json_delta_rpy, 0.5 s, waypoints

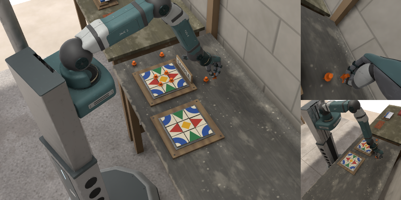R 670 -126 64, 4 -18 -98, 100 2 4, 4, tips 15 35 124, 24 58 126, 6 51 123. Base. Camera -341 -928 1340, 40 53 -75, 74 -67 -7

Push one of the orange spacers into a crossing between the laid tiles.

{"arm": {"position": {"x": -191.7, "y": -57.8, "z": 8.2}, "rotation": {"roll": 6.0, "pitch": -10.1, "yaw": -21.1}, "grip": 0.00, "thumb": {"thumb_x": 2.9, "thumb_y": 8.7, "thumb_z": -2.4}, "index": {"index_x": -1.8, "index_y": -8.8, "index_z": -3.0}, "middle": {"middle_x": 0.0, "middle_y": 0.2, "middle_z": -0.2}}}
